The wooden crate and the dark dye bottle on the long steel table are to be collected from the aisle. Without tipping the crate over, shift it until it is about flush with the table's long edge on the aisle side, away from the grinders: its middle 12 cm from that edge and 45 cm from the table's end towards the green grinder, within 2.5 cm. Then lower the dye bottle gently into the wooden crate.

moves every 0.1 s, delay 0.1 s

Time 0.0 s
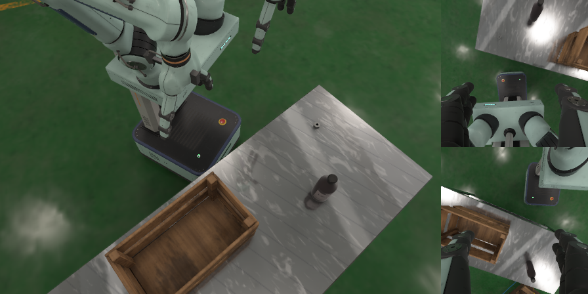C563 R472666365500600500551500586152t500408677i515590678m485590678e394600407 L530654424500600500449500414152t500592677i515409678m485409678e511596510

hold
R497503494500501500500t500504500i500497500m500497500 L504504495499501499500t500496500i500504500m500504500
R493507483500502500500t500507500i500493500m500493500 L509511487497503497500t500493500i500508500m500508500
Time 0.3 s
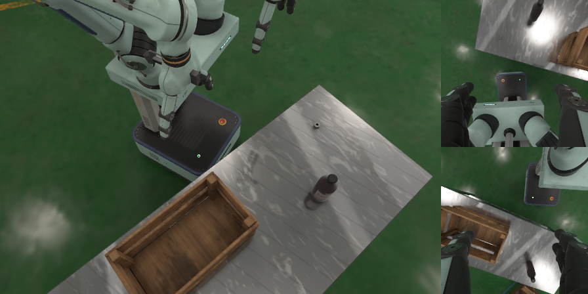C563 R472666364500600500551500586152t500408677i515590678m485590678e394600407 L530654424500600500449500414152t500592677i515410678m485410678e511596510

R489513471500503500500t500509500i500490500m500490500 L515519478497504496500t500490500i500510500m500510500
R485517462500504500500t500510500i500490500m500490500 L520525471496504495500t500490500i500510500m500510500
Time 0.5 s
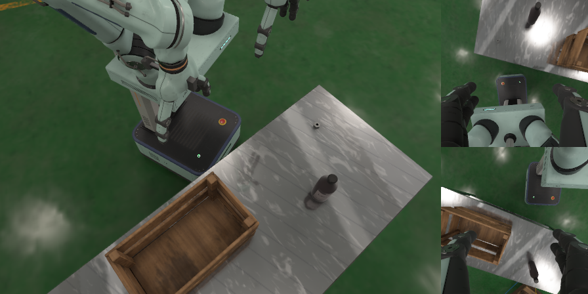C563 R470668360500600500552500585148t500414677i515584679m485584679e394600407 L533657420503600497447499415148t500586677i515416678m485416678e511597509

R483519458500504500500t500509500i500490500m500490500 L524529468496504495500t500491500i500510500m500510500
R482519457500504500500t500507499i500490499m500490499 L524529468496504495500t500493500i500510500m500510500
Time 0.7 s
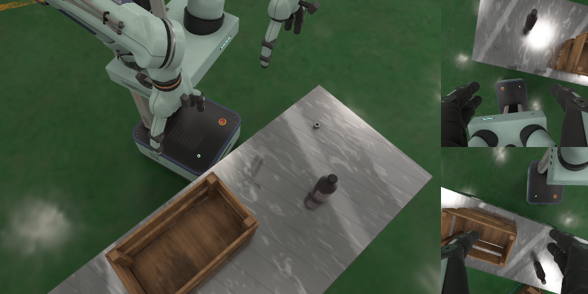C563 R466672351500600501555499583134t500421677i515578679m485578679e396599406 L537663413506600495444499417134t500579677i515423678m485423678e513598504

R482519457499504500500t500506499i500490499m500490499 L524528467495504496500t500494500i500510500m500510500
R482519457499504500500t500506500i500490500m500490500 L524528467495504496500t500494500i500510500m500510500
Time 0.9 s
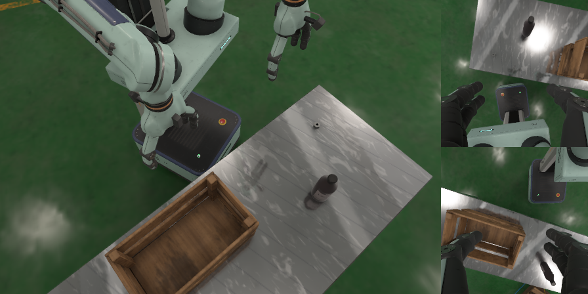C563 R463675344500600501557499582125t500424677i515572678m485572678e400599405 L541668408508599493442499418126t500576677i515427678m485427678e514601499

R482519457499503500500t500507500i500490500m500490500 L524529467495504495500t500493500i500504500m500504500
R483519457499503500500t500508500i500489500m500489500 L524529467495504495500t500493500i500504500m500504500
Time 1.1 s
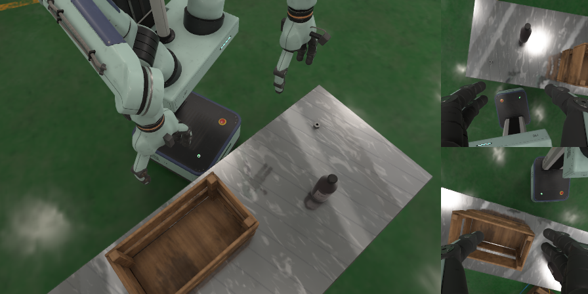C563 R458681332500600501560499580113t500429677i515565678m485565678e405598404 L548676399511599489439498421114t500571677i515435678m485435678e517604494

R482519457499504500500t500508500i500489500m500489500 L524528467495504495500t500492500i500504500m500504500
R483519457499504500500t500508500i500489500m500489500 L524528467495504495500t500499500i500504500m500504500
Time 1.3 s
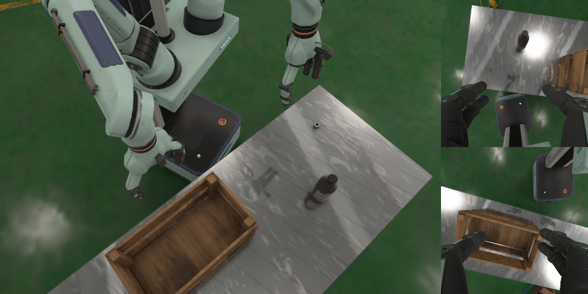C563 R454685323500600501562499579101t500434677i515558678m485558678e412597401 L553682391514598486437498423108t500567677i515436678m485436678e519608488

R483519457499504500500t500508500i500488500m500488500 L524529467495504495500t500488500i500514500m500514500
R482520457499504500500t500509500i500488500m500488500 L524529467496504495500t500501500i500501500m500501500
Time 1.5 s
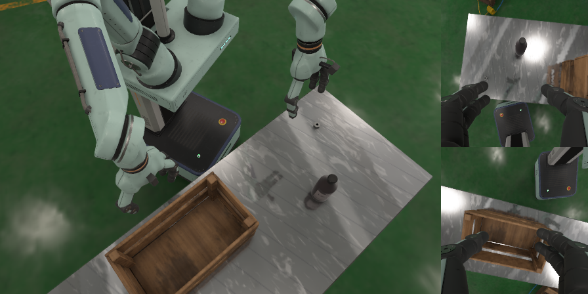C563 R450689314500600501564499577090t500439677i515551678m485551678e421598397 L558688384517597482434497425103t500564677i515439678m485439678e521612483

R482520457499504500500t500509500i500488500m500488500 L524529467496505495500t500499500
R482519456499504500500t500509500i500490500m500490500 L524528467495505495500
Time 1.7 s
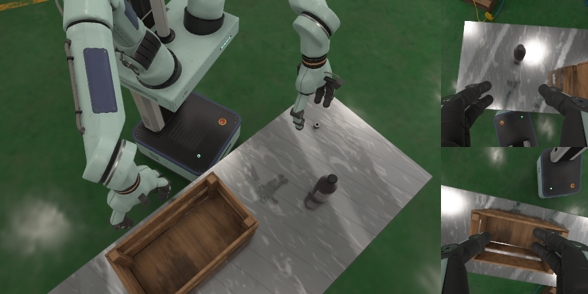C563 R447692307500600501566499575080t500443677i515546678m485546678e429601390 L562693379519596480433498426092t500559677i515445678m485445678e523617477

R483519457499503500500t500509500i500495500m500495500 L525528467495504495500t500500499
R483520458499503499500t500510500i500497500m500497500e518530464 L524529467495504495500
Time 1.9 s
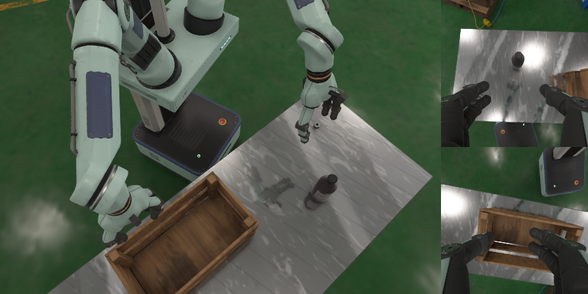C563 R441698295500600501568500573065t500450677i515538678m485538678e435606383 L568701369522595476429498429099t500562677i515440678m485440678e525623472

R483522458499504499500t500511500i500498500m500498500 L524530467495504495500
R484524459499504500500t500503499i500496499m500496499 L524531468495504495500
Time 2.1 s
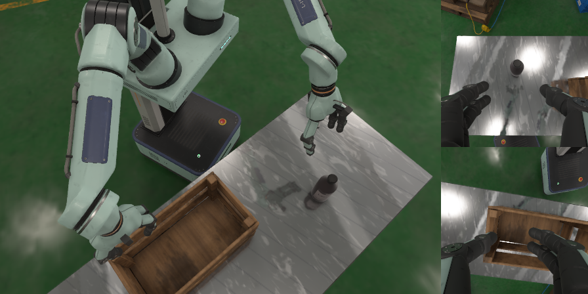C563 R438701288500600501570499572060t500454677i515537678m485537678e439613374 L572705364523593473428498431100t500562677i515440678m485440678e527630466

R485527461499504500500t500513497i500488497m500488497 L523532469495504495500
R486531464499504500500t500502500i500500501m500500501 L522533470495504495500
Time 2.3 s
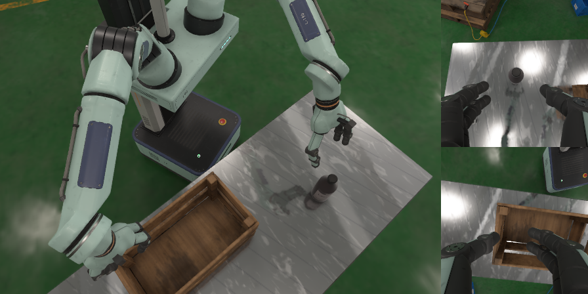C563 R434708277500600501572500569052t500460676i515534678m485534678e441621366 L578714355526591469425498434100t500562676i515440678m485440678e529638461

R489532471499504499500t500504500i500499500m500499500 L519531475495505494500
R492528480499504499500t500498501i500506501m500506501e492525481 L515527481495505494500
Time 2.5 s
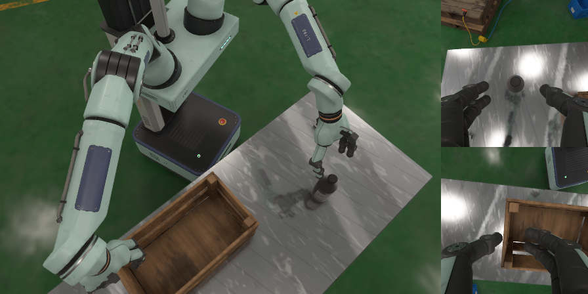C563 R430715270499600501574500567044t500464676i515531677m485531677e441630358 L582721349528589465423499436100t500562676i515440678m485440678e530648456

R496517489t500499501e493513490 L509516489
R499506496499501500500e496504497 L504506495498501498500
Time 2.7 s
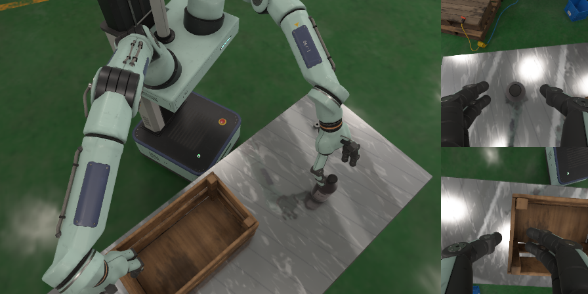C563 R429719266500600501576499566046t500464676i515532677m485532677e439637353 L584726345530588462421500438100t500562676i515440678m485440678e531653454

Re500499501
hold
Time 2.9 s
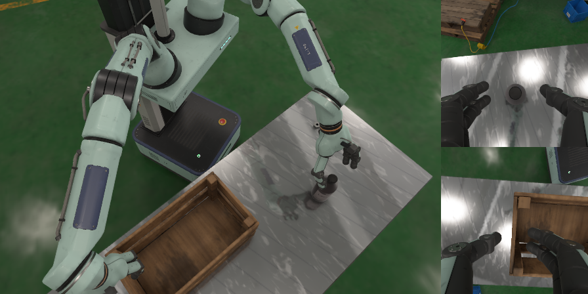C563 R428721265500600501576500565050t500463677i515535678m485535678e438638352 L585727344531587461421500439100t500562676i515440678m485440678e532655453

hold
hold
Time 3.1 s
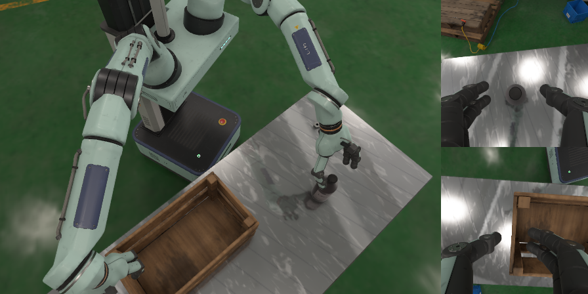C563 R429721265500600500576500565050t500463677i515535678m485535678e438638352 L585727344531586460421500439100t500562676i515440678m485440678e532655454

R500513499t500502500i500499500m500499500 L499518500t500497500i500501500m500501500
R499526498t500506500i500495500m500495500 L499536499t500494500i500504500m500504500e506515498
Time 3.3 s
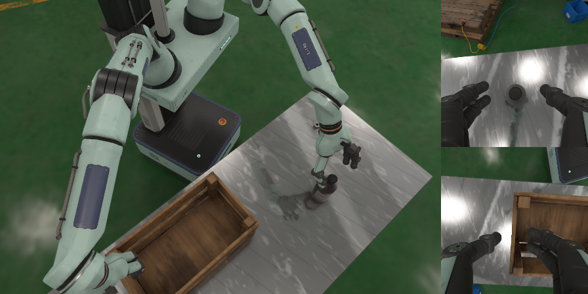C563 R429721265500600500576500565050t500463677i515535678m485535678e438638353 L585727344531586460421500439100t500562676i515440678m485440678e532655454

R499536498t500509500i500492500m500492500 L499548498
R500538499t500511500i500490501m500490501 L500547498i500504500m500504500
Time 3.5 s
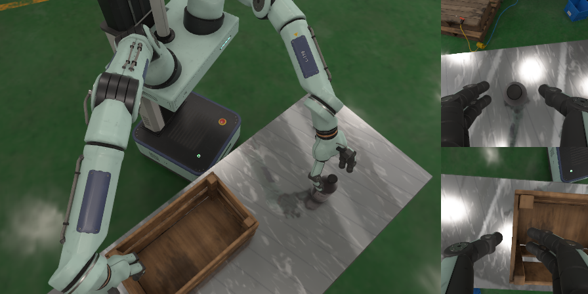C563 R428729265500600500576500565043t500467677i515533678m485533678e438640351 L585737344531587460421500439094t500558676i515442678m485442678e533658453

R500533501t500505500i500496501m500496501 L499543501i500504500m500504500
R500525501t500504500i500495500m500495500 L500534501
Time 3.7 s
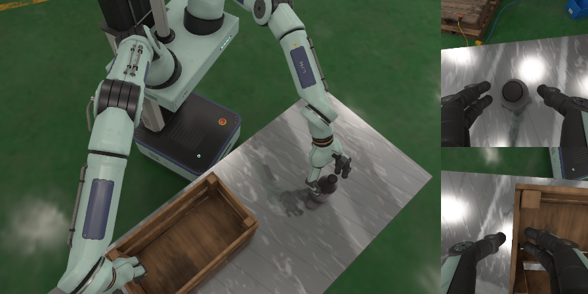C563 R428735265500600501576500565034t500472677i515528678m485528678e439643350 L585745343531587461421500439091t500557676i515443678m485443678e534663452

R500513500t500503499i500497499m500497499 L500519500t500502500i500500499m500500499
R500504500t500510497i500492498m500492498 L500506500t500494500i500506500m500506500
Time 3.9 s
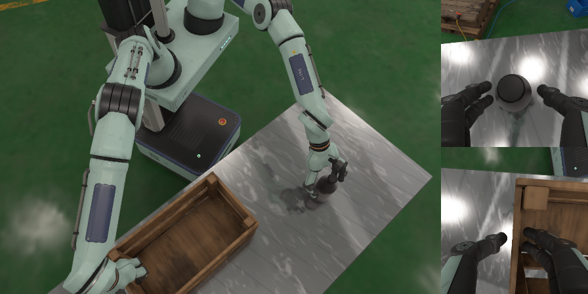C563 R428742265500600501576500565028t500475677i515525678m485525678e439645349 L585754344531587461421500439088t500556676i515446678m485446678e534666451

Rt500501500i500499500m500499500 Lt500499500i500501500m500501500
Rt500505499i500496499m500496499 Lt500495500i500504500m500504500
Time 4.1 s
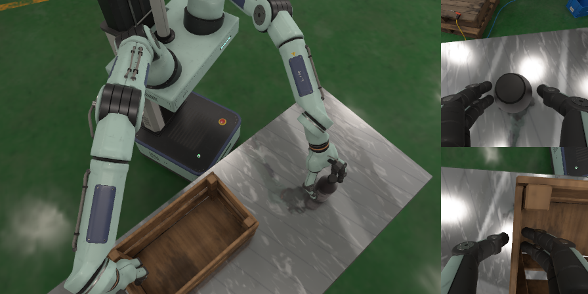C563 R428742265500600500576500565019t500480675i515522677m485522677e439646348 L585755344531586460421500439084t500554676i515448678m485448678e534667451

Rt500496502i500501501m500501501 Lt500501500i500499500m500499500
hold
Rt500496501 Lt500497500i500503500m500503500
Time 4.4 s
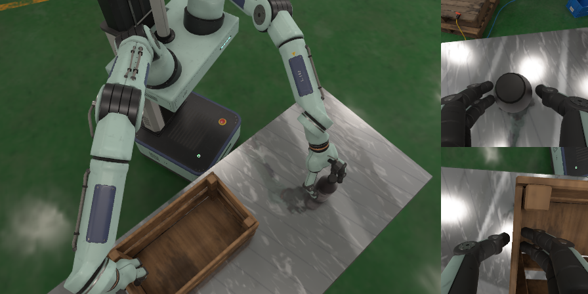C563 R428742265500600500576500565020t500479676i515521678m485521678e439645349 L585755344531586460421500439082t500553676i515449678m485449678e534667451

Lt500495500i500505500m500505500
Lt500495500i500505500m500505500
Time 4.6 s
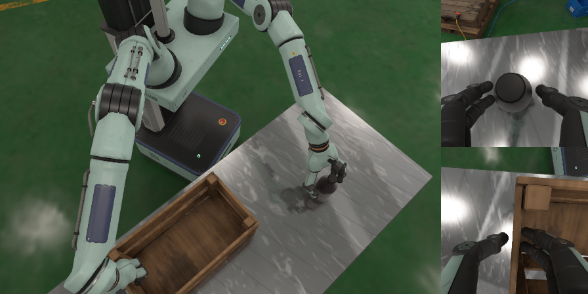C563 R428742265500600500576500565023t500476677i515522678m485522678e439645349 L585755344531586460421500439080t500552676i515450678m485450678e534667451

Lt500495500i500505500m500505500
Lt500495500i500505500m500505500
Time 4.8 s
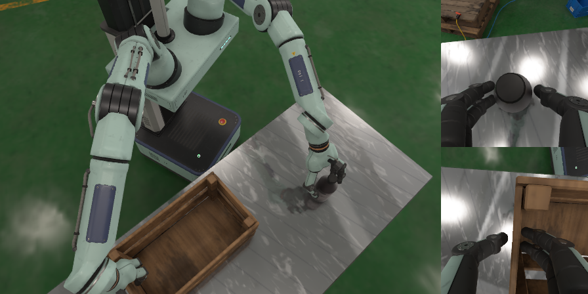C563 R428742265500600500576500565023t500476677i515522678m485522678e439645349 L585755344531586460421500439074t500549676i515453678m485453678e534667451

Lt500495500i500505500m500505500
Lt500495500i500505500m500505500
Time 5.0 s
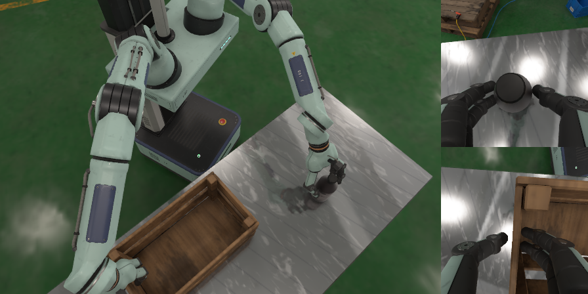C563 R428742265500600500576500565023t500476677i515522678m485522678e439645349 L585755344531586460421500439068t500546677i515456678m485456678e534667451

Lt500495500i500505500m500505500
Lt500495500i500505500m500505500
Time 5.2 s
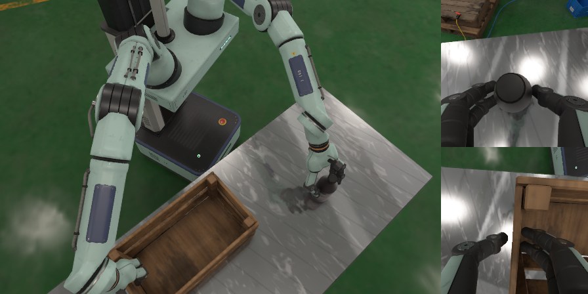C563 R428742265500600500576500565023t500476677i515522678m485522678e439645349 L585755344531586460421500439062t500543677i515458678m485458678e534667451

Lt500495500i500505500m500500499
Lt500499500i500501500m500501500
Lt500493499i500505499m500507499
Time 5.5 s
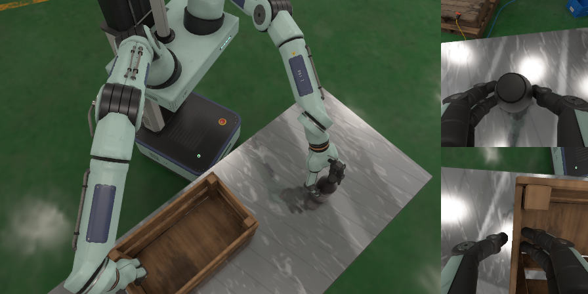C563 R428742265500600500576500565023t500476677i515522678m485522678e439645349 L585755344531586460421500439058t500541677i515461678m485459678e534667451

Lt500485497i500511498m500513498
Lt500480495i500516497m500517497
L500496500
L500490501t500479494i500516496m500517496
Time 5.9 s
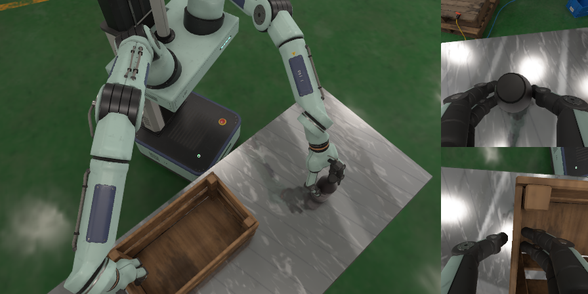C563 R428742265500600500576500565023t500476677i515522678m485522678e439645349 L585755344531586460421500439055t500539677i515462678m485461678e534667451

L500479501
L498468503t500480495
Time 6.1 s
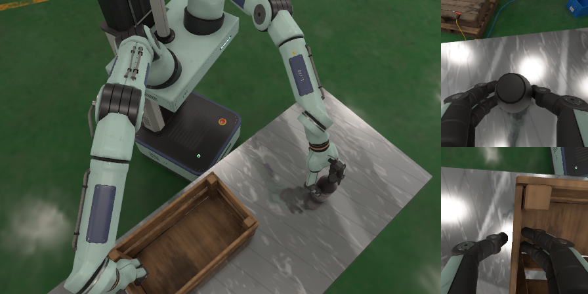C563 R428742265500600500576500565023t500476677i515522678m485522678e439645349 L585753344531587460421500439054t500538676i515462678m485461678e534666451

L496458506
L494452510
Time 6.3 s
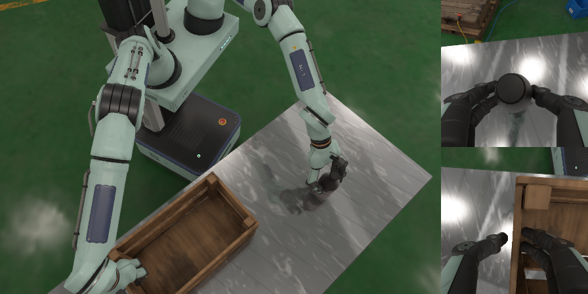C563 R428742265500600500576500565023t500476677i515522678m485522678e439645349 L585747344531586460421500439054t500538676i515463678m485461678e534662452

L492450514
L490452517
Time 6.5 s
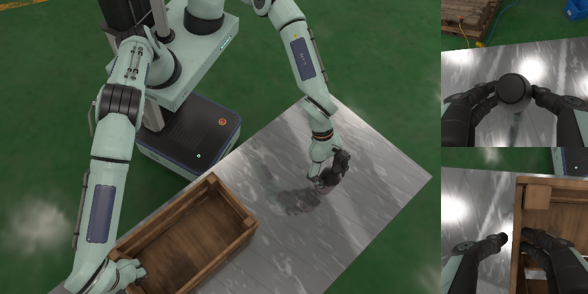C563 R428742265500600500576500565023t500476677i515522678m485522678e439645349 L583737346531586460421500439054t500538676i515463678m485461678e533654455

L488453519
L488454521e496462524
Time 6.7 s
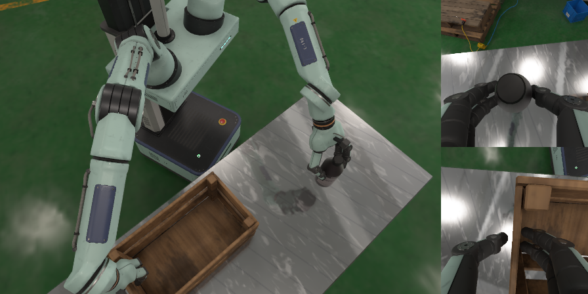C563 R428742265500600500576500565023t500476677i515522678m485522678e439646348 L582729349531586460421500439054t500538676i515463678m485461678e532644459

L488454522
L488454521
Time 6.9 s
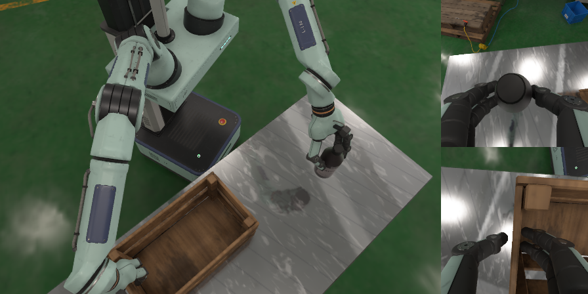C563 R428742265500600500576500565023t500476677i515522678m485522678e439646348 L579717354531586460421500439053t500538676i515463678m485462678e531636464

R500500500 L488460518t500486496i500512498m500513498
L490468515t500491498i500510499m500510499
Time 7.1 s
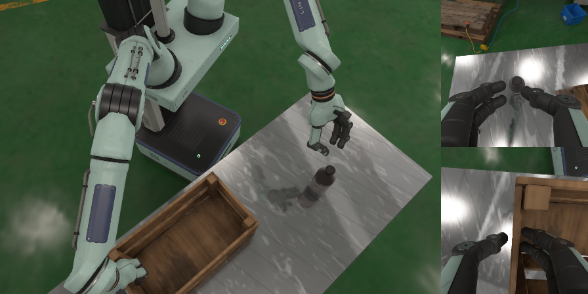C563 R428742265500600500576500565023t500476677i515522678m485522678e439646349 L577709358531586460421500439027t500523673i515474675m485473675e529628470

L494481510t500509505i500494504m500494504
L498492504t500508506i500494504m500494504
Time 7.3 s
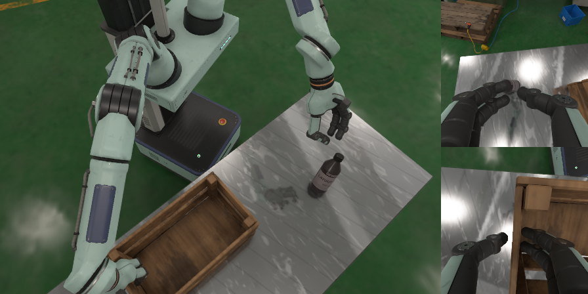C563 R428742265500600500576500565023t500476677i515522678m485522678e439646348 L574699362531586460421500439011t500515671i515482674m485481674e527623474

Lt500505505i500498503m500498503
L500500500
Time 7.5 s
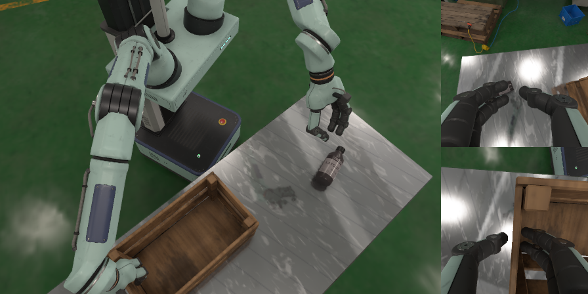C563 R428742265500600500576500565023t500476677i515522678m485522678e439646348 L574697363531586460421500439024t500522675i515477677m485476677e527622475

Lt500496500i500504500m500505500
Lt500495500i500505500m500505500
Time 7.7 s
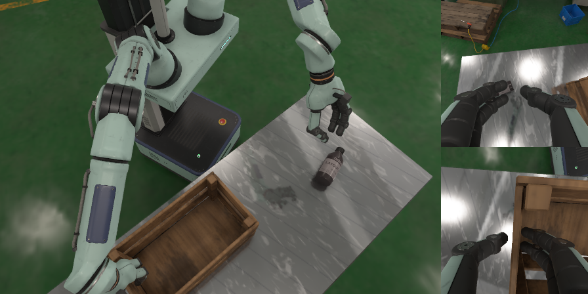C563 R428742265500600500576500565023t500476677i515522678m485522678e439646349 L574697363531586460421500439022t500522677i515478678m485477678e527622475

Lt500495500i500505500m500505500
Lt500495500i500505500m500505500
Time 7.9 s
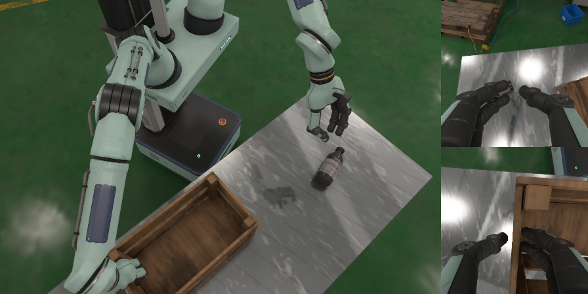C563 R428742265500600500576500565023t500476677i515522678m485522678e439646349 L574697363531586460421500439017t500519677i515480678m485480678e527622475

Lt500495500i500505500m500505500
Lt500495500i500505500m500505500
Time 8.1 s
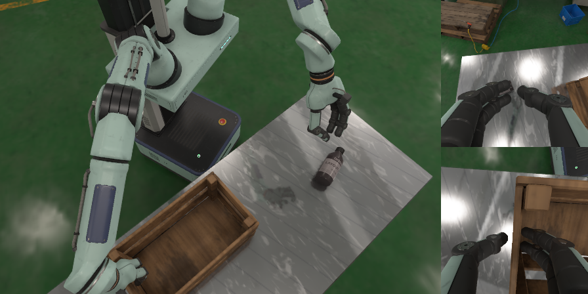C563 R428742265500600500576500565023t500476677i515522678m485522678e439646349 L574697363531586460421500439010t500516677i515484678m485483678e527622475

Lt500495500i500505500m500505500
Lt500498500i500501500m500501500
